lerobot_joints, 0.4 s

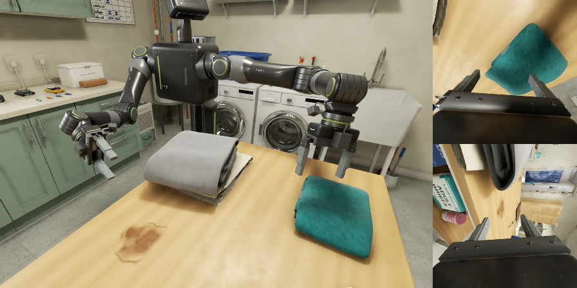R joints 54 -13 55 56 -69 24, 664 175 96, 18 91 -36, -3 38 93, 69. L joints 8 88 70 91 -85 19, 435 691 118, 23 -2 -97, -58 80 -16, 110. Torso joints 659. Camera 962 664 427, -78 -41 -46, -47 88 2
{"right_j1.pos": 54.4, "right_j2.pos": -12.6, "right_j3.pos": 55.4, "right_j4.pos": 56.0, "right_j5.pos": -68.6, "right_j6.pos": 23.5, "right_grip.pos": 63, "left_j1.pos": 8.0, "left_j2.pos": 88.1, "left_j3.pos": 70.0, "left_j4.pos": 91.0, "left_j5.pos": -84.5, "left_j6.pos": 18.9, "left_grip.pos": 100, "t1.pos": 659.2}

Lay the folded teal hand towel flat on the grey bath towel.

{"right_j1.pos": 54.5, "right_j2.pos": -13.7, "right_j3.pos": 48.6, "right_j4.pos": 49.8, "right_j5.pos": -48.5, "right_j6.pos": 23.6, "right_grip.pos": 63, "left_j1.pos": 13.2, "left_j2.pos": 82.9, "left_j3.pos": 65.9, "left_j4.pos": 73.0, "left_j5.pos": -84.4, "left_j6.pos": 23.2, "left_grip.pos": 100, "t1.pos": 659.3}
